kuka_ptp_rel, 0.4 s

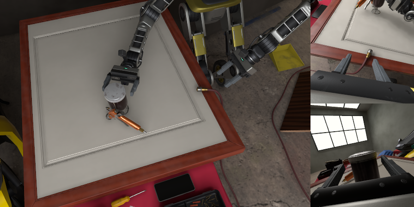R joints -24 28 37 91 -151 -12 -174, 377 -632 170, 86 -49 15, -50 -87 0, 103. L joints 94 -2 -119 76 -48 22 -40, 437 -198 148, 0 -71 -71, -100 0 0, 60. Torso joints 279. Camera 1021 -669 992, -54 16 -83, 30 95 -1

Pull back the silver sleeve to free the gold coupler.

R: PTP_REL {A1 -10.39, A2 -6.09, A3 8.54, A4 17.50, A5 1.63, A6 7.43, A7 0.96}
